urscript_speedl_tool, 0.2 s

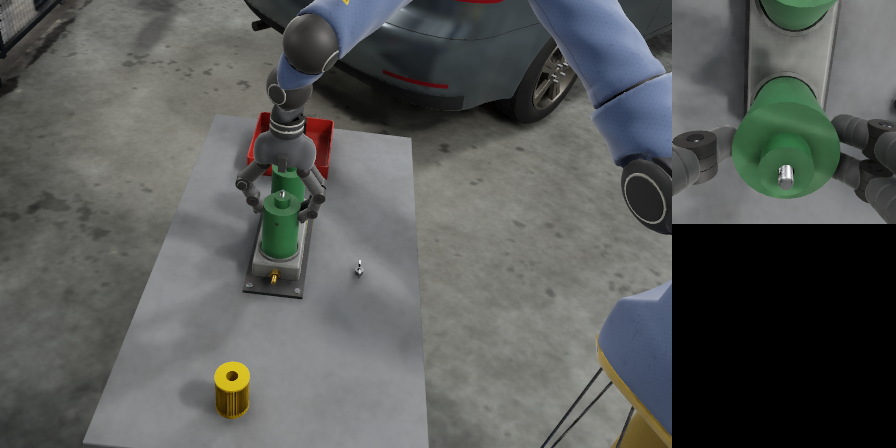R -27 772 933, -1 100 0, 100 1 -4, 63, tips 0 -43 171, 15 43 172, -15 42 172. Base. Camera 928, 7 65 76, 99 -10 0

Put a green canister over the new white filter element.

speedl(in_tool([-0.001, -0.001, 0.008, 0.00, 0.00, 0.00]), a=5)
rq_move(174)
set_thumb([0.000, 0.000, 0.000])
set_index([0.000, 0.000, 0.000])
set_middle([0.000, 0.000, 0.000])
set_base([0.000, 0.000, 0.00])
